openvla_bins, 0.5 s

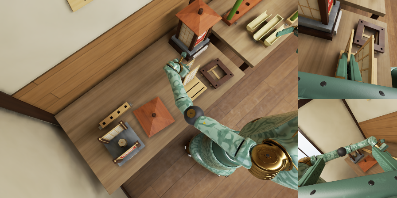R 589 -242 755, -95 30 -3, -26 -76 60, 110. L 236 -205 1137, 56 -21 80, 65 71 -27, 4. Base. Camera 1215, 1 -29 -96

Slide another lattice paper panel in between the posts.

128 128 128 128 128 128 255 127 118 95 128 128 128 1 128 128 128
